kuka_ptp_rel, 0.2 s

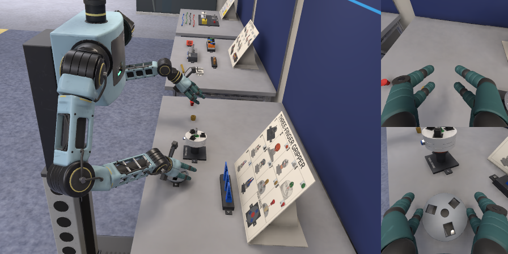R joints -8 37 -46 110 42 -30 60, 325 -16 42, 32 69 -65, 91 -42 0, 110, tips 19 -63 131, 19 63 131, -19 52 134, -19 -51 134. L joints -36 15 23 132 21 -52 96, 400 392 166, 73 14 -67, 19 -98 1, 37, tips 19 27 131, 19 -27 131, -19 -27 131, -19 27 131. Torso joints 872. Base. Camera 341 -1059 837, 2 87 -50, 100 1 6

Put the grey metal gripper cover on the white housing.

R: PTP_REL {A1 -1.48, A2 -3.31, A3 2.52, A4 4.47, A5 -6.39, A6 -5.57, A7 5.37}
L: PTP_REL {A1 0.04, A2 0.02, A3 -0.01, A4 -0.06, A5 0.02, A6 0.01, A7 -0.01}
L: GRIP(37.3)
